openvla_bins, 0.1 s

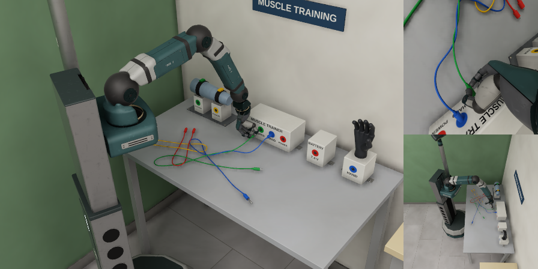R 236 8 2055, 71 66 24, -53 28 80, 1, tips 18 34 107, 19 56 108, 6 45 63. Base. Camera 1228, -6 -82 -56

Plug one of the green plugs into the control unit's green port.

129 127 129 128 128 129 0 128 128 128 128 128 128 128 128 128 128 128 128
